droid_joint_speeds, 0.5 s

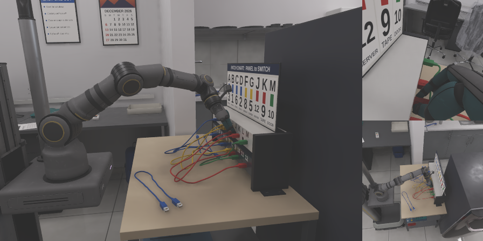R joints 6 51 41 62 105 -85 -27, 639 28 149, 53 -5 -85, -23 -97 -9, 0, tips 9 31 103, 13 50 105, 6 38 53. Torso joints 484. Base. Camera 357 -789 394, 11 97 -23, 99 -12 -3

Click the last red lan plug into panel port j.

[-0.02, 0.04, 0.00, -0.07, 0.01, -0.02, 0.01, 1.00, -0.004, -0.001, 0.000, 0.000, 0.000, 0.000, 0.000, 0.000, 0.000, 0.000, 0.000, 0.000, 0.000]
